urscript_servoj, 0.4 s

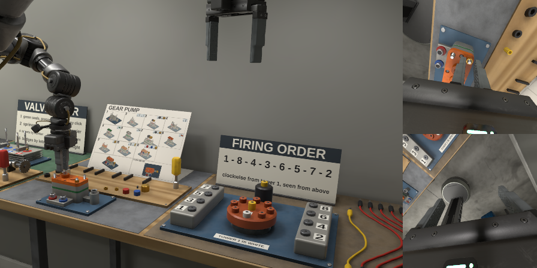R joints -31 146 40 91 -82 46 128, 499 -389 486, 0 0 -100, 0 -100 0, 110. L joints 93 47 -121 128 -65 -15 -68, 381 309 95, 0 0 -100, 82 58 0, 17. Torso joints 867. Camera 36 -891 484, 60 77 -22, 79 -61 3
servoj([-0.5353, 2.5539, 0.6935, 1.5813, -1.4345, 0.7969, 2.2398]) # right
rq_move(0) # right
servoj([1.6311, 0.8129, -2.1187, 2.2259, -1.1368, -0.2610, -1.1841]) # left
rq_move(215) # left
set_torso([0.867])

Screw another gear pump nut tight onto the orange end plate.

servoj([-0.5338, 2.5545, 0.6933, 1.5799, -1.4365, 0.7984, 2.2373]) # right
servoj([1.6198, 0.8149, -2.0969, 2.2324, -1.1572, -0.2668, -0.2299]) # left
